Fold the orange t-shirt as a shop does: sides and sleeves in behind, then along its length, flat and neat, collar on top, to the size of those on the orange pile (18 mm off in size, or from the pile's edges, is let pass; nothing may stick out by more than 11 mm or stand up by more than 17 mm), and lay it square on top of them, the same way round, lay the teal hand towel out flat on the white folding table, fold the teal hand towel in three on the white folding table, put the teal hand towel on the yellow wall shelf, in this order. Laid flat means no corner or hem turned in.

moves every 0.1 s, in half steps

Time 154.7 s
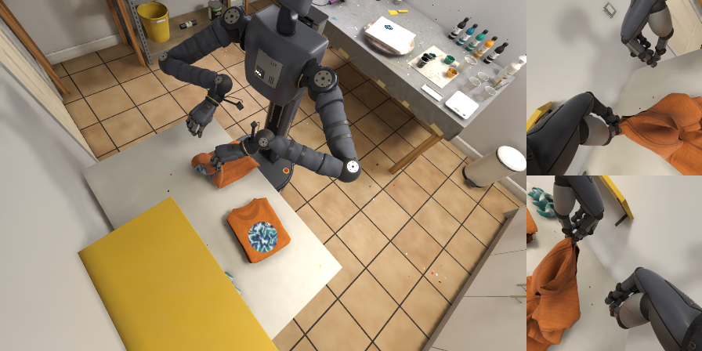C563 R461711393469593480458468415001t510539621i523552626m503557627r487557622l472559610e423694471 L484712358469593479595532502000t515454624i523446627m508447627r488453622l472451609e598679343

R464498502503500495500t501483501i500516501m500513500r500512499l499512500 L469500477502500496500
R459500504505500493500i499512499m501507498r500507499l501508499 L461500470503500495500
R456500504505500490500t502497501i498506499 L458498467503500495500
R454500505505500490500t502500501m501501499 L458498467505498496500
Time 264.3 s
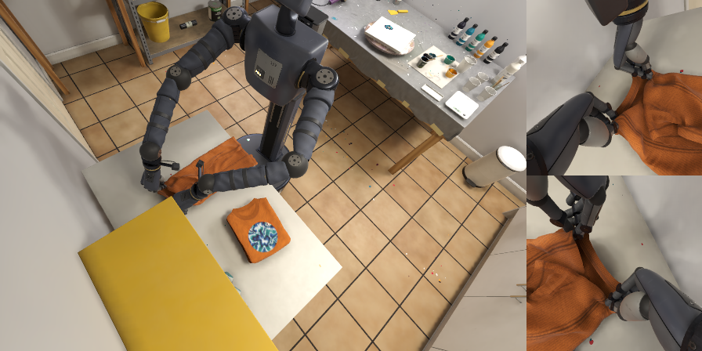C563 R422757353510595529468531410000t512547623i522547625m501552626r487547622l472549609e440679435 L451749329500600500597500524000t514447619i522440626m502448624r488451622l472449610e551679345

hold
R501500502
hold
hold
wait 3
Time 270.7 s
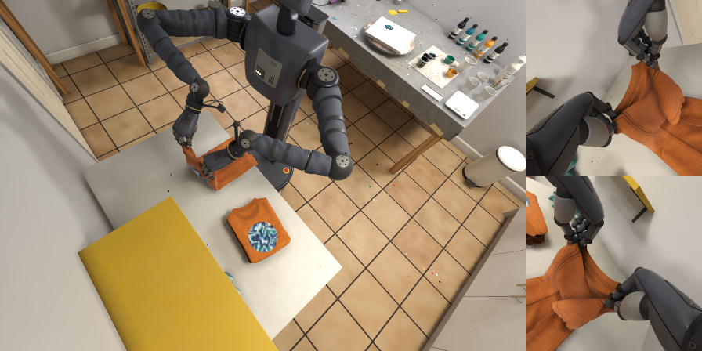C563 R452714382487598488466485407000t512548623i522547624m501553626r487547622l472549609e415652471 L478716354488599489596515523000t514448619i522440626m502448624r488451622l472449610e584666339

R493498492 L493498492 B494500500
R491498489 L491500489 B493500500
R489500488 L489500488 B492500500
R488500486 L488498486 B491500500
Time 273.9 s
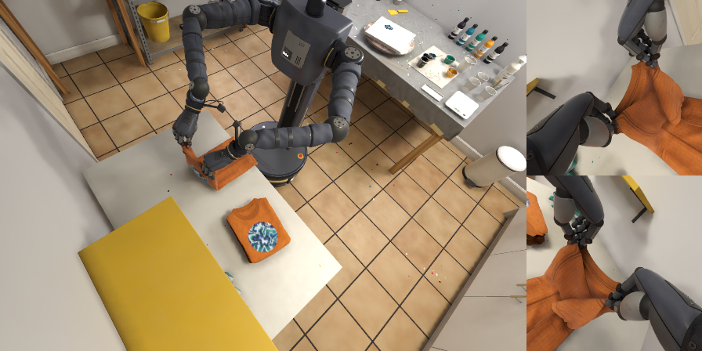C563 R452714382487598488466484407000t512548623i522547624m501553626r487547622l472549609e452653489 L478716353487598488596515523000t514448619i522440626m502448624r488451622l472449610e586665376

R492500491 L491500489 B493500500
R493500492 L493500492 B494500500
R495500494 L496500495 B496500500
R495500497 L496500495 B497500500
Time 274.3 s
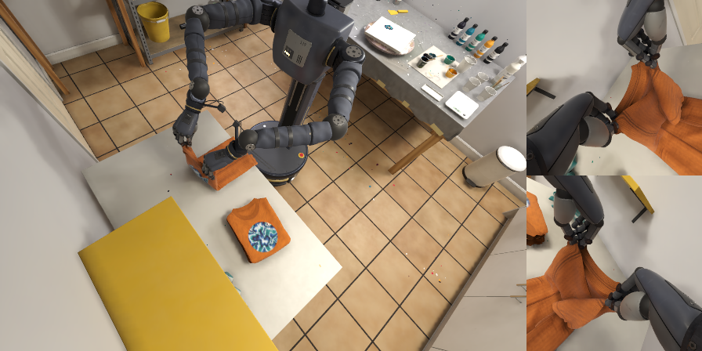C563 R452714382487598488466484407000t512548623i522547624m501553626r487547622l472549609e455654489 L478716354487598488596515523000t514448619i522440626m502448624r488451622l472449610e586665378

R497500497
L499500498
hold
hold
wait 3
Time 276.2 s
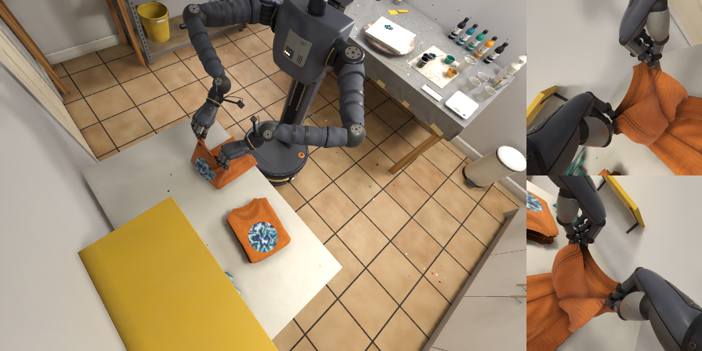C563 R465717395472593476470468410000t512548623i522547624m501553626r487547622l472549609e450658499 L491718365473593475593532520000t514448619i522440626m502448624r488451622l472449610e606671376

R527518525491500511500 L527518525491502511500e539538508
R527522525491500511500 L528524523491500511500e538540510
R528526523491500511500 L527524525491500511500
R527526525492500509500 L527526525492500509500
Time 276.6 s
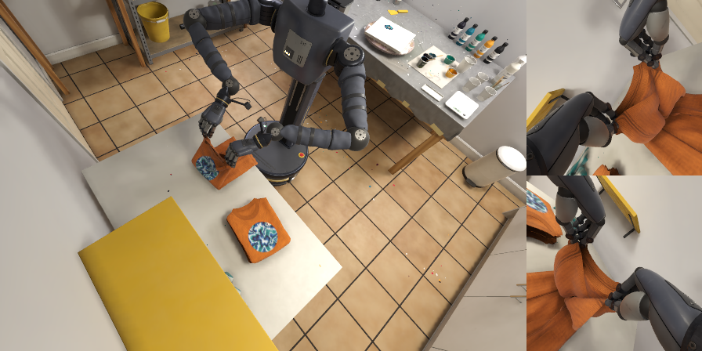C563 R471721400465589469473459413000t513548623i522547624m501553626r487547622l472549609e450664500 L497723371465589469590541517000t515448619i522440626m502448624r488451622l472449610e615680378

R525526523492500509500 L525526523492500509500
R524526521491500511500 L524526521491500511500
R526526520489500509500 L524526521491500511500
R524526521491500508500e506526498 L524528521491500511500
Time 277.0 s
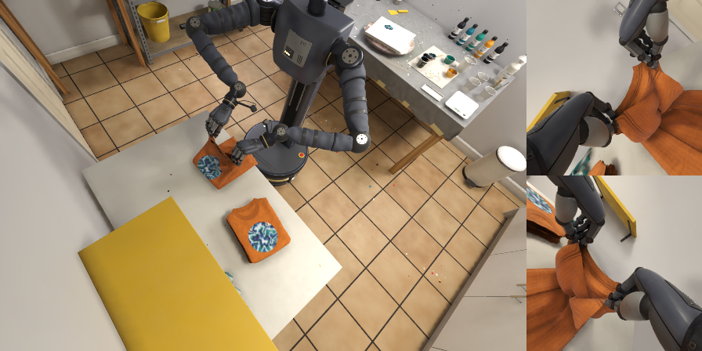C563 R476727405459583463476451416000t513548623i522547624m501553626r487547622l472549609e451671500 L502728375459583463586549514000t515448619i522440626m502448624r488451622l472449610e622688382

R523528520492500509500 L523530520489500509500
R523530520491500511500 L523530520491500508500
R521532521491500511500 L521530518492500509500
R520532520492500509500 L520530520491500511500
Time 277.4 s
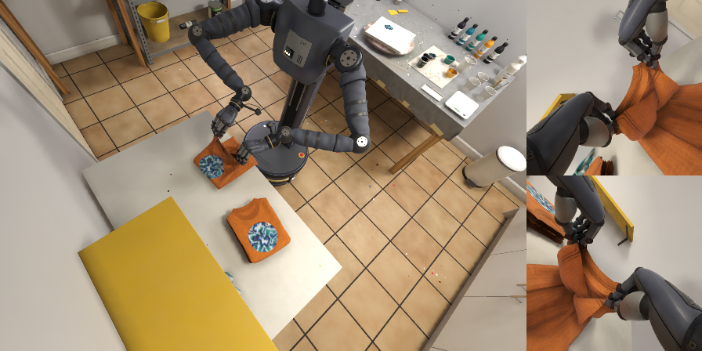C563 R481733409453577458480444420000t513548623i522547624m501553626r487547622l472549609e453678500 L507734379453578458582556511000t515448619i522440626m502448624r488451622l472449610e628697387

R519528515492500509500 L517528517492500509500
R515526514494500508500 L515526514494500508500
R509518511495500507500e509516495 L511520509494500505500
R505512506e506506495 L505512506
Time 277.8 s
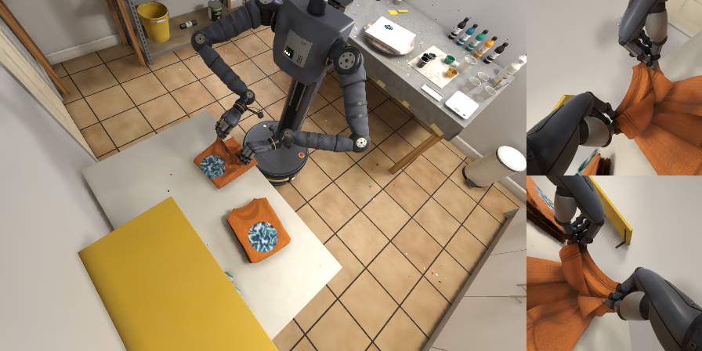C563 R484738412448572454484439422000t513548623i522547624m501553626r487547622l472549609e455684499 L510740382449573454579561507000t515448619i522440626m502448624r488451622l472449610e632703393

R504504502 L503504503498500501500
R501502502
hold
hold
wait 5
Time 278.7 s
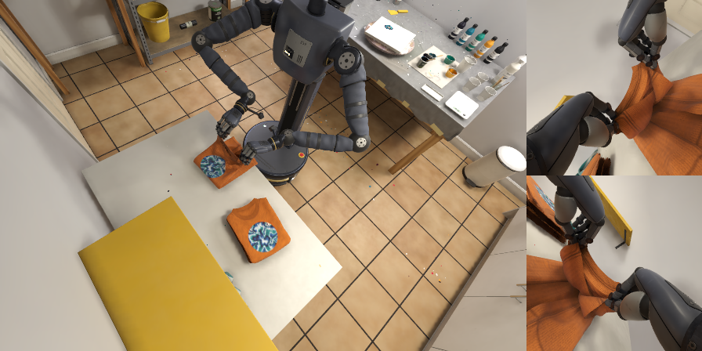C563 R485739412448572454484439422000t513548623i522547624m501553626r487547622l472549609e455684499 L510740382448572454579561507000t515448619i522440626m502448624r488451622l472449610e632704393

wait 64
R501502502498500501500 L501502502
R503506503 L503504503498500501500
R508512506497500503500 L507510505497500503500e505508506
R511516509495500504500 L509516508497500505500e509512511
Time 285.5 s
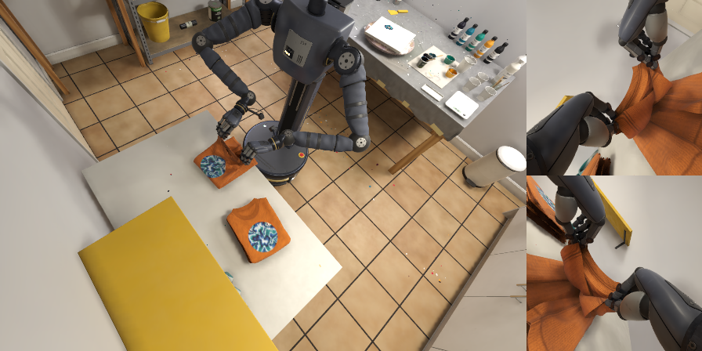C563 R485740412447571453485438423000t513548623i522547624m501553626r487547622l472549609e456686498 L511741383447571453578562506000t515448619i522440626m502448624r488451622l472449610e633705394

R511520512494500505500 L511518509495500507500
R512520511494500508500 L512520511494500508500
R515522514494500508500 L512522514492500507500
R515524514492500507500e515522493 L512520514492500507500
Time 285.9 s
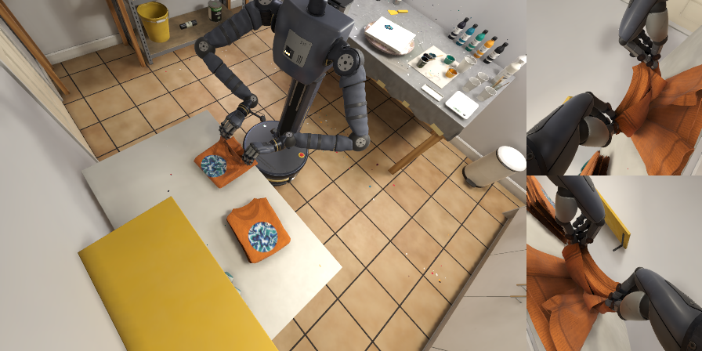C563 R488744414444567450488434426000t513548623i522547624m501553626r487547622l472549609e458691498 L513745385444567451575566504000t515448619i522440626m502448624r488451622l472449610e636709398

R512524514494500505500 L512520511495500507500
R513522512495500507500 L512522511495500507500
R515522514494500508500 L512522514492500507500
R513522515492500507500e518534508 L512522514492500507500
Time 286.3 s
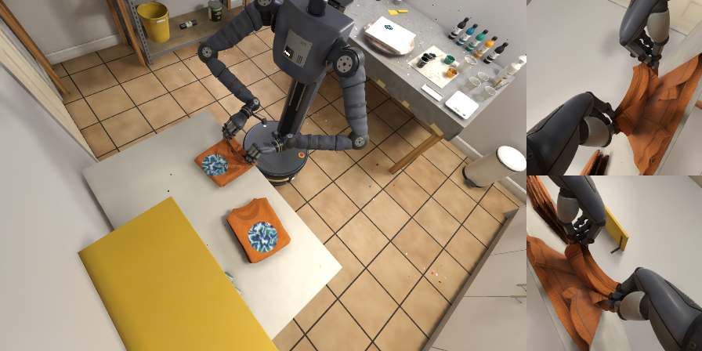C563 R491749418441561447492430429000t513548623i522547624m501553626r487547622l472549609e461696497 L516750388441561447571570500000t515448619i522440626m502448624r488451622l472449610e638713403

R512520514494500505500e516534515 L512520511495500507500
R511518512497502505500e515530514 L509516511495500507500
R508514509498500504500 L507510508
R504508505497500503500 L504506505498500501500
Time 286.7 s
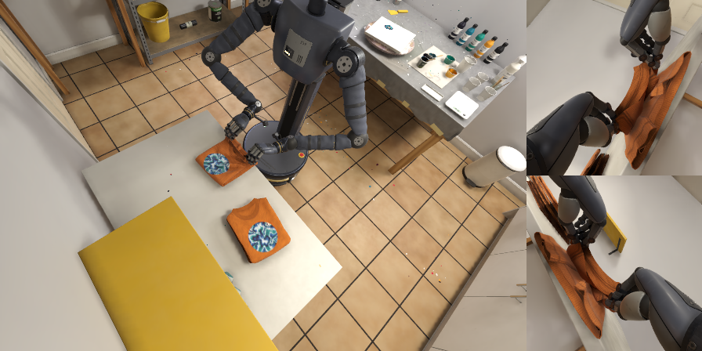C563 R493753420438557445494427431000t513548623i522547624m501553626r487547622l472549609e464702500 L517753390438556445568573498000t515448619i522440626m502448624r488451622l472449610e639715406

R501502502
L501502502
hold
L500500500
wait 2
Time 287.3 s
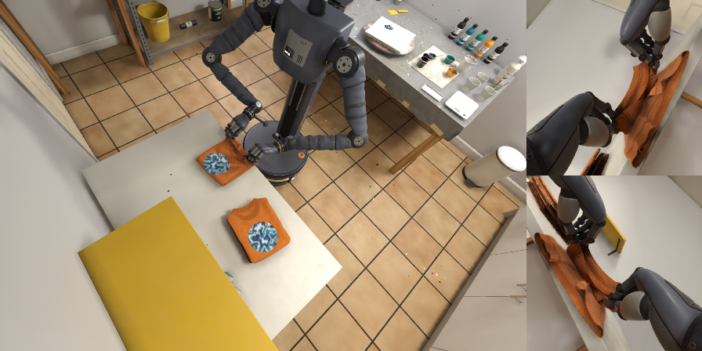C563 R493753420438556445494427432000t513548623i522547624m501553626r487547622l472549609e465703500 L518754390438556445568573498000t515448619i522440626m502448624r488451622l472449610e639715406

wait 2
R501500502 L501500502
R503500503 L503500503
R505502506 L505500503498500501500
R509502508e503514513 L508500506
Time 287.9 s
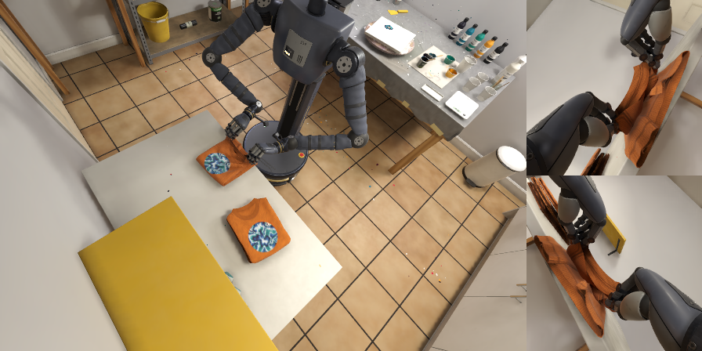C563 R494753421438556445494427432000t513548623i522547624m501553626r487547622l472549609e465703500 L519754390438556445568573497000t515448619i522440626m502448624r488451622l472449610e639715407

R511502509e504520517 L509502508
R511502512498500501500e504518517 L509502511
R511502512 L509502511
R511502512 L511502509
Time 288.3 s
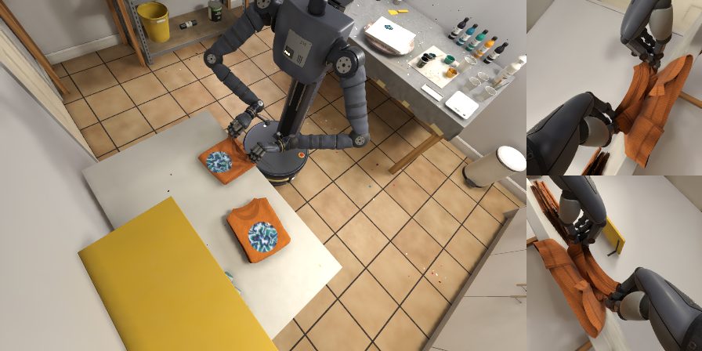C563 R496754423438555445495426433000t513548623i522547624m501553626r487547622l472549609e466707503 L521754393438556445568573497000t515448619i522440626m502448624r488451622l472449610e641715407

R512502511 L511502509498500501500
R512502511e506514513 L509502508
R511502509498500501500e506518519 L509502508
R508502509e506516516 L507502508
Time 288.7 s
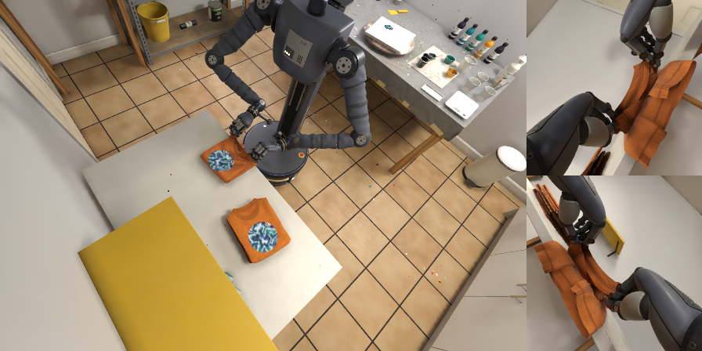C563 R499754425437555444495426433000t513548623i522547624m501553626r487547622l472549609e467709505 L523755394437555444568574497000t515448619i522440626m502448624r488451622l472449610e643715408

R505502506e504508510 L505500506
R503500503 L503500503
hold
hold
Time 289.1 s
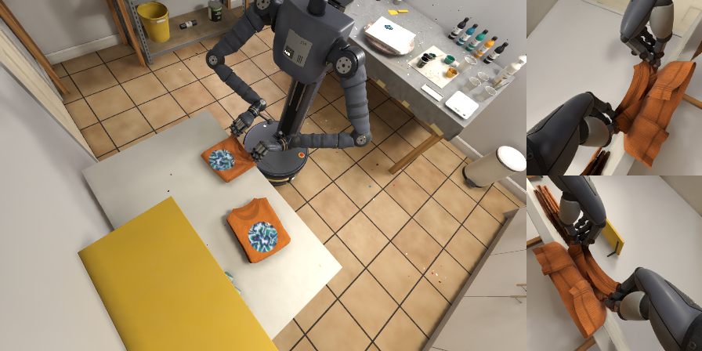C563 R499754426437554444495426433000t513548623i522547624m501553626r487547622l472549609e468711507 L523755395438555444568574497000t515448619i522440626m502448624r488451622l472449610e643714408

hold
hold
hold
R501498502
hold
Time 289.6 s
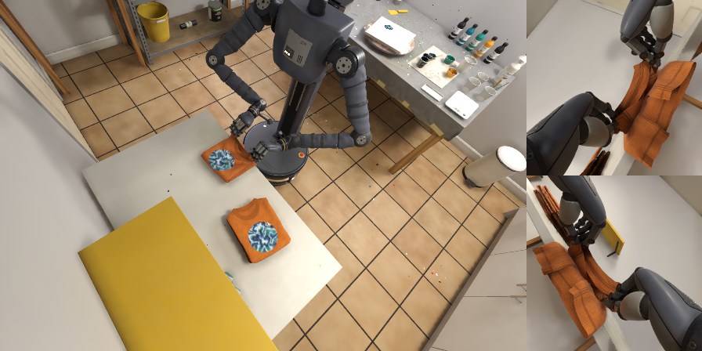C563 R500754426437554444495426433000t513548623i522547624m501553626r487547622l472549609e468711507 L523755395437555444568574497000t515448619i522440626m502448624r488451622l472449610e643714408

hold
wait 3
R499496498502500499500 L499496498
R496492495503500497500 L497490497502500499500
R491482492505500496500 L493482492505500496500
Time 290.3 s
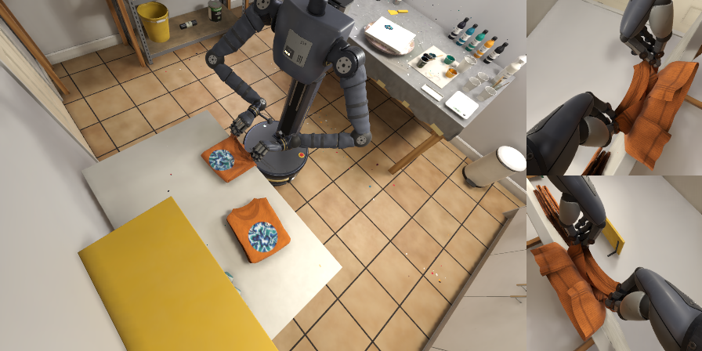C563 R499754426438556445494427432000t513548623i522547624m501553626r487547622l472549609e467710507 L523754394438555445568574497000t515448619i522440626m502448624r488451622l472449610e643714408

R488474489506500495500 L489476488508500493500
R484468485508500491500 L484470485508500491500
R481464482509500489500 L483466483508500491500
R481464482509500489500e476468497 L483464483509500489500
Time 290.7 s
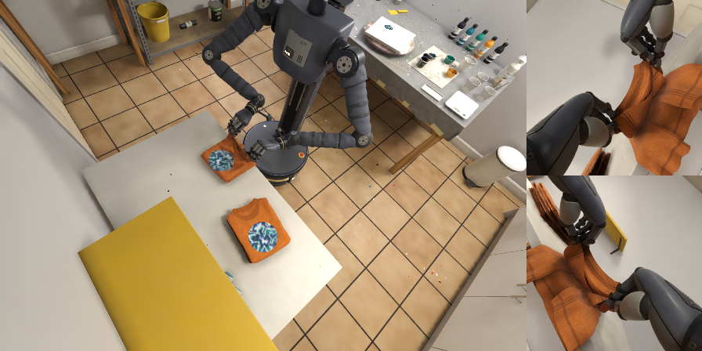C563 R496747423442562448490431428000t513548623i522547624m501553626r487547622l472549609e463705507 L520748391441562448572569501000t515448619i522440626m502448624r488451622l472449610e642712404

R481464482508500491500e478466496 L480464483509500489500
R480464480508500491500e479468497 L480466483509500489500
R479466482509500489500 L481466482511500491500
R479464482509500489500 L481466482511500491500
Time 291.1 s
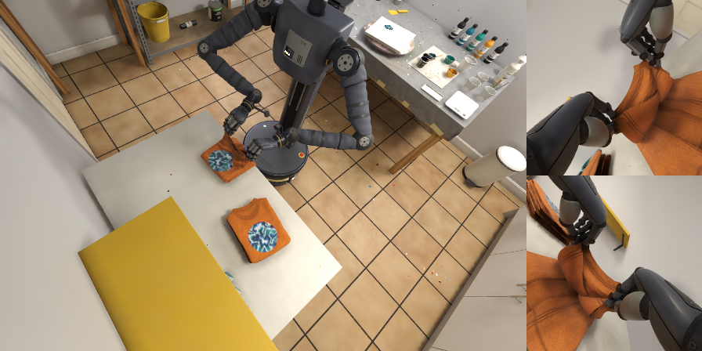C563 R492740419447570453485437424000t513548623i522547624m501553626r487547622l472549609e458698507 L516741388447570453577563506000t515448619i522440626m502448624r488451622l472449610e638706397

R480464480509500489500 L480468483509500489500
R477466480509500489500 L480468483509500489500
R476468479508500491500 L480468480509500489500
R476468479508500491500e485462495 L480468480509500489500
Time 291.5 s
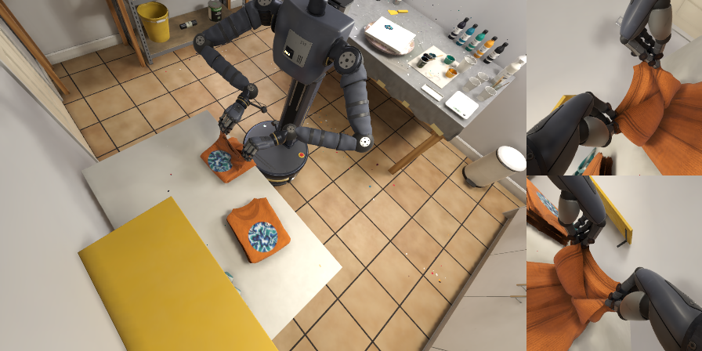C563 R487733414452577458480444420000t513548623i522547624m501553626r487547622l472549609e455692507 L511734384452577458582556510000t515448619i522440626m502448624r488451622l472449610e633699390

R476466479509500489500 L479468482511500491500
R476466479509500489500 L477470480511500491500
R477470480511500491500 L477472480508500491500
R476470479508500491500 L477472480508500491500
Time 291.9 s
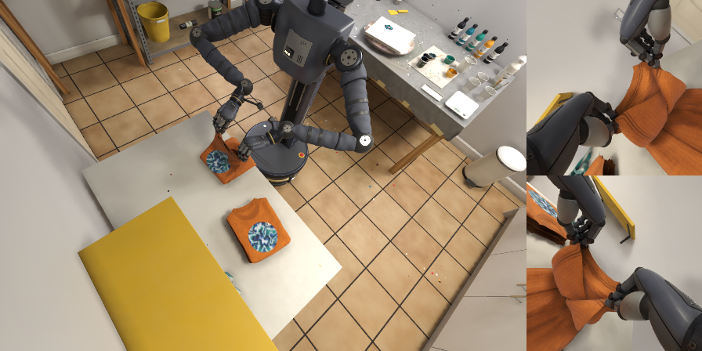C563 R483727411458583463477450416000t513548623i522547624m501553626r487547622l472549609e452684506 L507728380458583463586550513000t515448619i522440626m502448624r488451622l472449610e627692384

R475470477508500491500 L476472479509500489500
R472472477509500489500 L475474477509500489500
R472472477509500489500 L476474479509500489500
R472474477509500489500e493464492 L476476479509500489500
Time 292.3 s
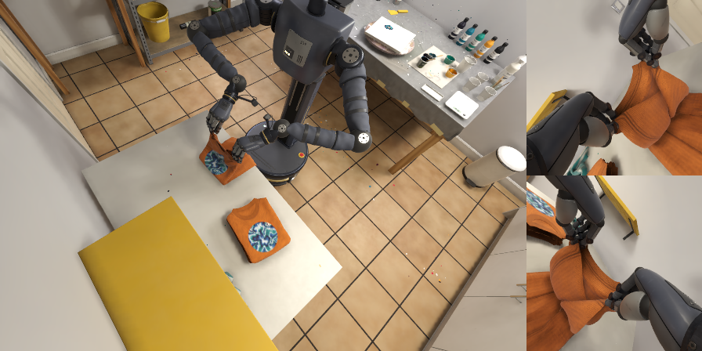C563 R476720405465589469473459413000t513548623i522547624m501553626r487547622l472549609e450678505 L502722375465589469590541517000t515448619i522440626m502448624r488451622l472449610e620684380

R473474475509500489500 L475474477511500491500
R473474475508500491500 L473476475511500491500
R473476475508500491500 L473478475509500489500
R472478474509500489500 L473478475509500489500e461462489
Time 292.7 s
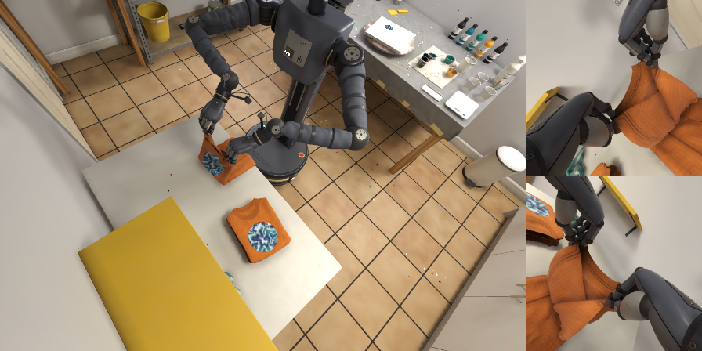C563 R471715400472593475470467411000t513548623i522547624m501553626r487547622l472549609e449671503 L496717370472593476593532519000t515448619i522440626m502448624r488451622l472449610e612677377

R471476472509500489500 L473480475509498489500
R469478474511500488500 L472480474509498489500
R471480475511500488500 L471482475509500489500
R473482475509500489500e505476482 L475482477509500489500
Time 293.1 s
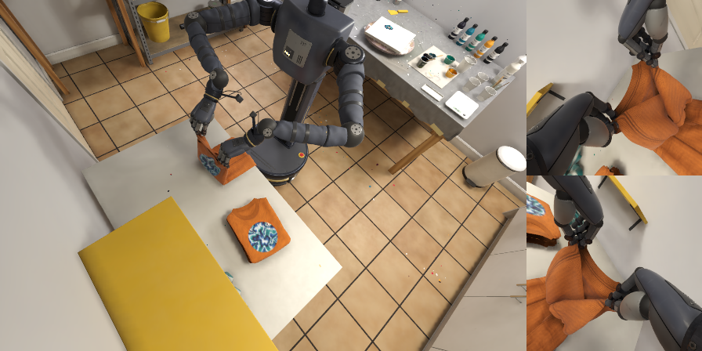C563 R464711394481597483467477408000t513548623i522547624m501553626r487547622l472549609e450666500 L490713365480596482595523522000t515448619i522440626m502448624r488451622l472449610e603671376

R479484479506500492500e505476482 L479486482508500491500
R485488486505500496500e504484489 L485490486506500495500
R491494492503500497500 L492496491503500497500
R495496497 L496496495502500499500
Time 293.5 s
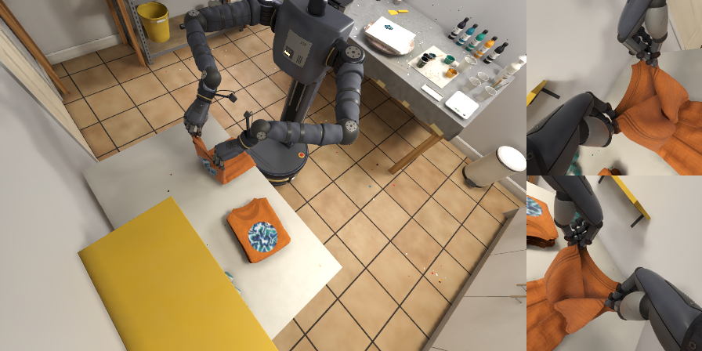C563 R461708391485598487466483407000t513549623i522547624m501553626r487547622l472549609e451663497 L487711362485598487596517523000t515448619i522440626m502448624r488451622l472449610e597668376

hold
R500500500500500500500 L500498500
hold
hold
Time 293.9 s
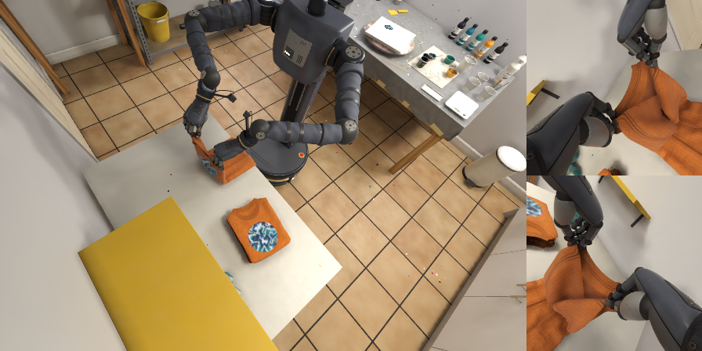C563 R461708391486598487466483407000t513549623i522547624m501553626r487547622l472549609e451663497 L487711362486598488596517523000t515448619i522440626m502448624r488451622l472449610e597668377

hold
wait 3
R504498505 L503500503498500501500
R508498509498500501500 L508500506
R513500515495500504500 L515500514495500504500
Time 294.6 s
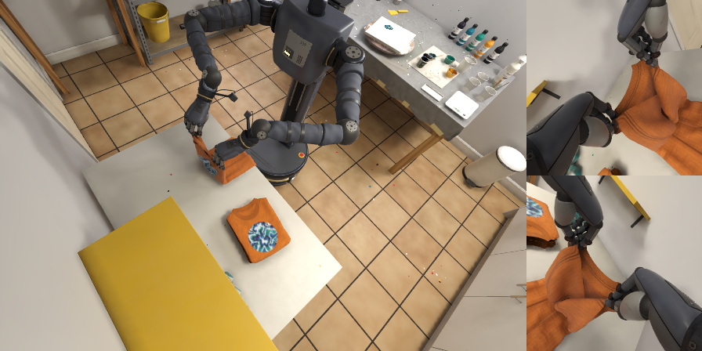C563 R462708392485598486467482408000t513549623i522547624m501553626r487547622l472549609e451663498 L488711363485598486596518523000t515448619i522440626m502448624r488451622l472449610e598668376

R520502520495500507500 L520500520494500505500
R525502526494500508500 L525502523494500508500
R529504528492500509500 L528504526494500508500
R529506528492500509500 L528506526492500509500
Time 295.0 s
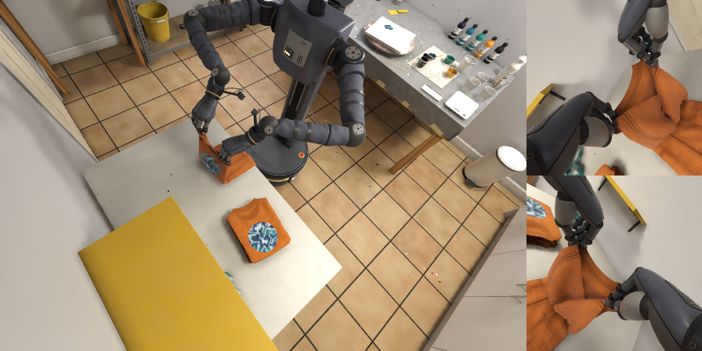C563 R467709397479596481468475409000t513549623i522547624m501553626r487547622l472549609e449665501 L493712368479596481594525521000t515448619i522440626m502448624r488451622l472449610e605670376

R529506528494500508500 L527506525492500509500
R528508526492500507500 L527506525492500509500e534510502
R528510526492500509500 L525508526492500509500
R528512526492500509500 L527510525492500507500
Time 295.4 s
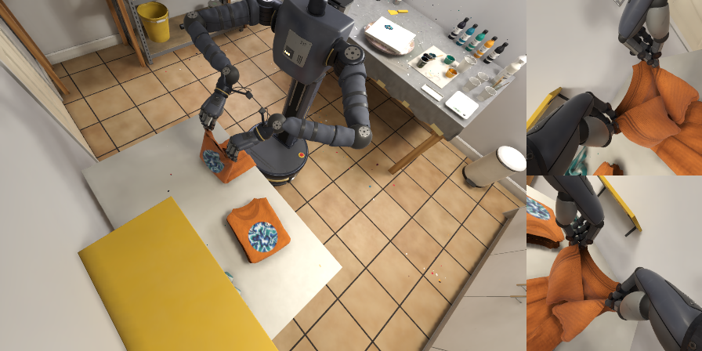C563 R473711403472593475470467410000t513549623i522547624m501553626r487547622l472549609e449668504 L498713373472593475592533520000t515448619i522440626m502448624r488451622l472449610e613674376

R528514523492500509500e500512506 L525514523492500507500
R525518523492500509500 L525516523492500509500
R525520523492500509500 L525520523492500509500
R527522525492500509500 L524522521492502509500
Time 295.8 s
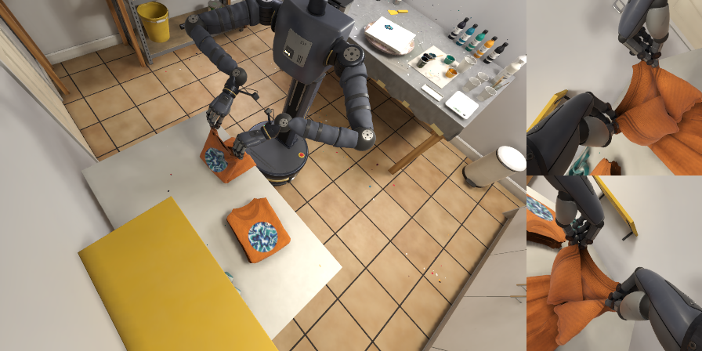C563 R479714408466589470473460413000t513549623i522547624m501553626r487547622l472549609e449672505 L504717377466589470590540517000t515448619i522440626m502448624r488451622l472449610e620679378

R525524523492500509500 L524524521492500509500
R525526523491500508500 L524526521492500509500
R524526521492500509500 L523524520491500508500
R524526521492500509500e507522496 L521524521491500508500
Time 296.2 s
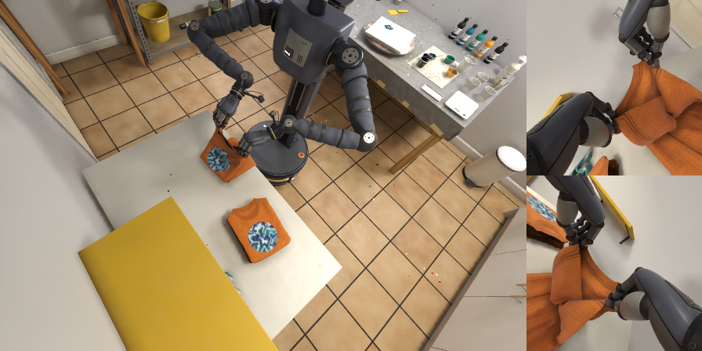C563 R484720412460584464476453415000t513549623i522547624m501553626r487547622l472549609e450679506 L509722382460585464587547514000t515448619i522440626m502448624r488451622l472449610e627685382

R523526520494500508500 L523526520492500509500
R523526520494500508500 L523526520492500509500
R523528520492500509500 L521524518494500508500
R523528520491500508500 L520526520494500508500
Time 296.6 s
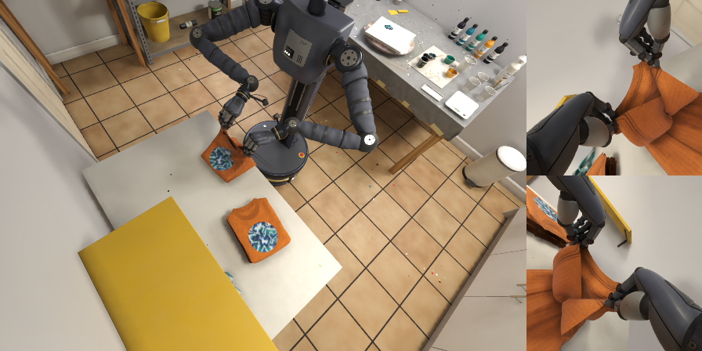C563 R489726416455579460479446418000t513549623i522547624m501554626r487547622l472549609e452684505 L513727386455580460584554512000t515448619i522440626m502448624r488451622l472449610e632691386

R523528520491500508500 L520528520491500508500
R520530520494500508500 L520528520491500508500e520522520
R520530520494500508500 L520528517492500509500
R520530517492500509500e515526493 L519530515492500509500
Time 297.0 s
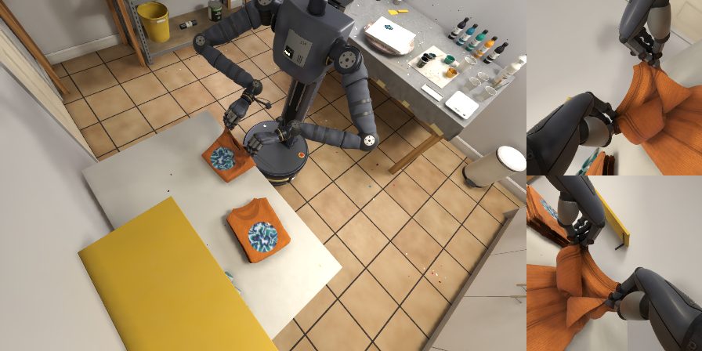C563 R493732420450574455483441421000t513549623i522547624m501554627r487547622l472549609e455691506 L517733390450574455580560508000t515448619i522440626m502448624r488451622l472449610e637697390

R520532517492500509500e515526493 L519530515494500508500
R517532517492502509500e516528497 L517528517494500508500
R517532517494502508500e517528498 L517530517491500508500
R517532517492500507500e517528498 L516532515491500508500
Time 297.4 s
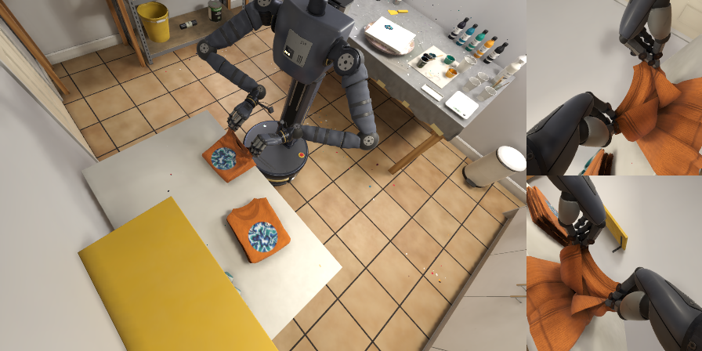C563 R497738424445568452486435425000t513549623i522547624m501554627r487547622l472549609e459697504 L521740393445568451576565505000t515448619i522440626m502448624r488451622l472449610e642702396

R516532515491500508500e517528498 L516530512492500509500
R516530512494500508500 L513528512494500508500
R512526511495500507500 L512524511494500505500
R508518509497500505500 L508518509495500504500
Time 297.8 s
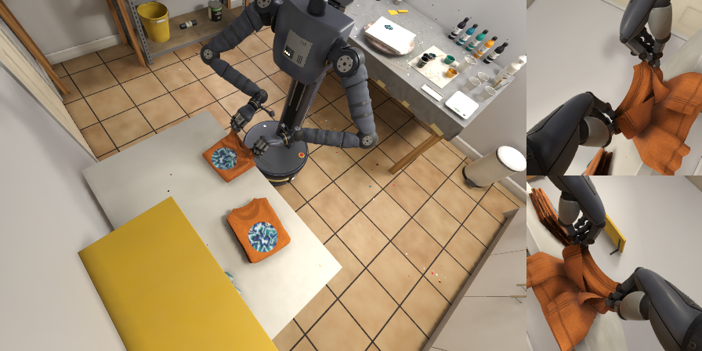C563 R500744426442562448490431428000t513549622i522547624m500554627r487547622l472549609e462703504 L524745395442563448573569501000t515448619i522440626m502448624r488451622l472449610e644706400

R505512506 L505510506497500503500
R501506502498500501500 L503506503
R500500500
hold
hold
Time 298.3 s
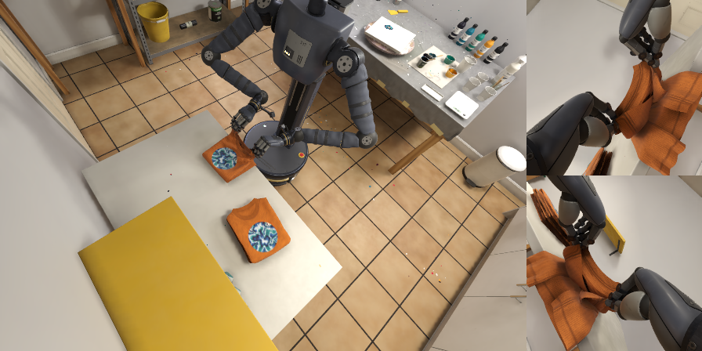C563 R500745427441561448491430429000t513549622i522547624m500554627r487547622l472549609e463704504 L524746396441562448572569501000t515448619i522440626m502448624r488451622l472449610e644707401

R501502502 L501500502
R504504505498500501500 L503502503500500503500
R507506508497500503500 L505506506498500504500
R508508509495500504500e511518509 L508508506495500504500
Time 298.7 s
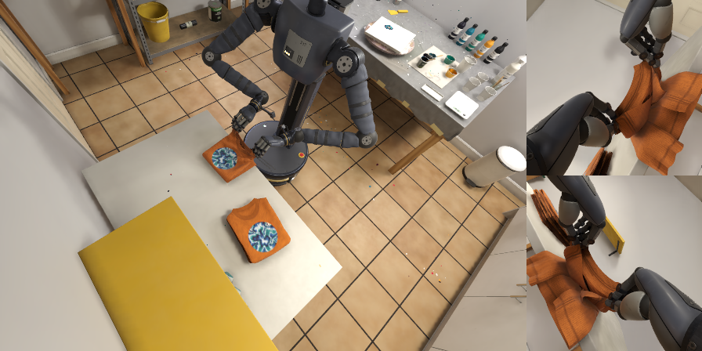C563 R501746428440560447492429430000t513549622i522547624m500554627r487547622l472549609e464705504 L525747397440560447571571500000t515448619i522440626m502448624r488451622l472449610e645708402

R511512509494500505500e513524515 L509512508494500505500
R511514512495500507500e516526515 L509514511492500507500
R509514511495500507500e516524515 L509516511495500507500
R508516509494500505500e514522517 L508516509497500505500
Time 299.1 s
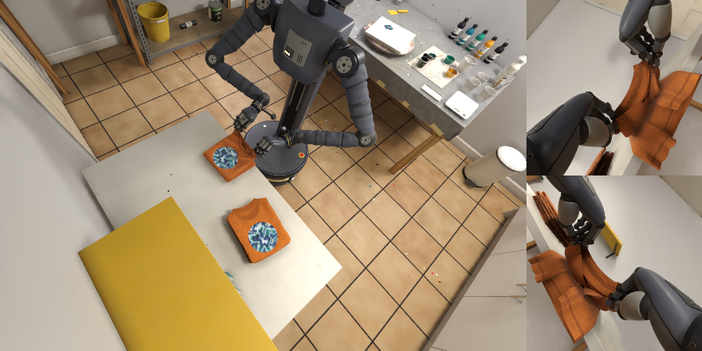C563 R503749430437555445495426433000t513549622i522547624m500554627r487547622l472549609e467710508 L527750398437555445567574497000t515448619i522440626m502448624r488451622l472449610e646709404

R508518509495500504500e515522514 L505516506495498504500
R508520509495500504500e515522514 L507518505495500504500
R505518506497500505500 L507516505495500504500
R504516505498500504500 L504514505495500504500
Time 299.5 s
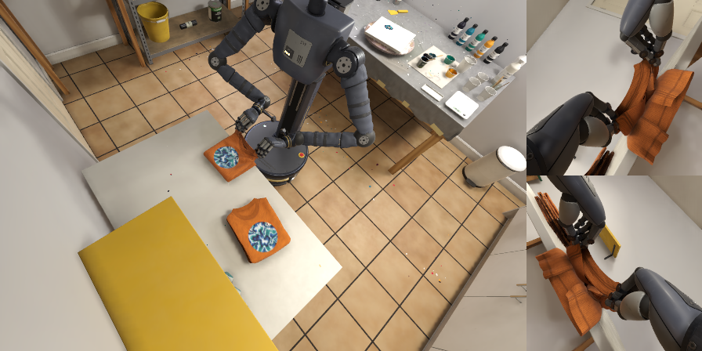C563 R505753431436551443498424435000t513549622i522547624m500554627r487547622l472549609e470715510 L528753400436551443565576495000t515448619i522440626m502448624r488451622l472449610e645711406

R503512503497500503500 L503510503
R501508502 L501506502
hold
L500502500
hold
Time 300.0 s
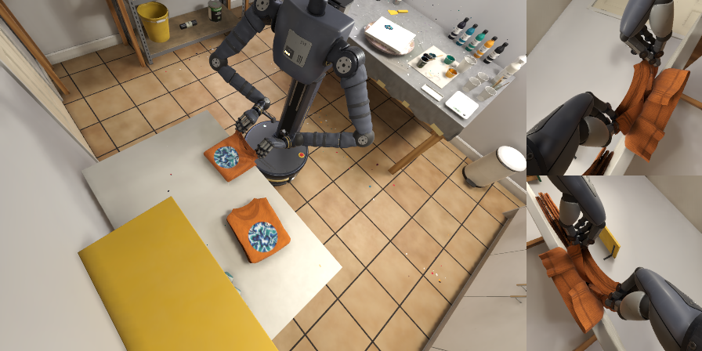C563 R505754431435550442498423436000t513549622i522547624m500554627r487547622l472549609e471716510 L528755400436550443565576494000t515448619i522440626m502448624r488451622l472449610e645712407

R500500500
Lt505479487i497525489
R500502500t506520489i498491495m504491495r500505500l499505500 Lt503489494i498518493m502504498r500496500l500496500
Rt503497499i499507500m503504498r499514501l498514501 L500502500t501509502i498504497m501494500r500489500l499491500
R501502502t502479502i500517501m502512499r500516501l500520501 Lt499523505i498494499m501487501r500485501l500484500
R501502502t502476503m502512499r501510499l501514500 L501502502t499527506i497494499m501485502r500491499l500489500
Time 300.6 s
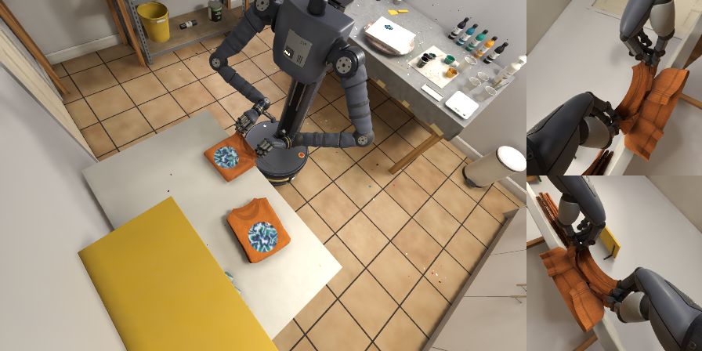C563 R505755431435550442498423436000t513548621i522552625m503557626r487556622l470558610e472716510 L528755400436550443565576494000t516450619i523439626m503445624r487444622l472442610e645712407

R501504502t503478502i499512500m501509499r501508499 L501502502t499523504i498493500m502489501r500492500l501493500
Rt500492500i499506500m501503500l501502499 L501504502t500508501i499497500m501496500l501496500
R500502500t500499500 Lt500501500m500500499
R500502500e503508513 L501502502t500498499m500501500r500499500
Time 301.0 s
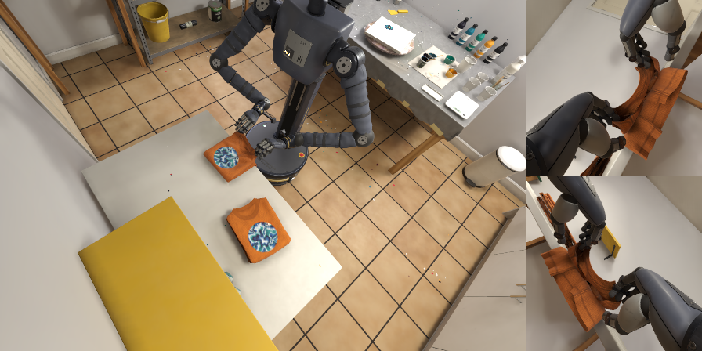C563 R505755432435550442498423436027t515525624i521566625m504568625r488567622l472569610e472716510 L529756400436551443565576494028t515475625i521433625m504432625r487433622l473432610e645712407

R501502502e506512519 L501502502m500501500
R500502503t500501500e506510516 L501502502t500499500i501501500
L500502500
hold
